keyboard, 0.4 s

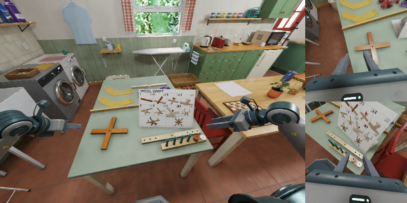R 332 461 356, -45 78 44, 75 6 66, 53. L -446 475 344, -1 83 56, 100 0 3, 56. Base. Head -10 40. Camera 682, 0 64 76, 100 0 0

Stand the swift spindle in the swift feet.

R> a12 f50 w5 k3 l5 L> a9 r5 s3 i1
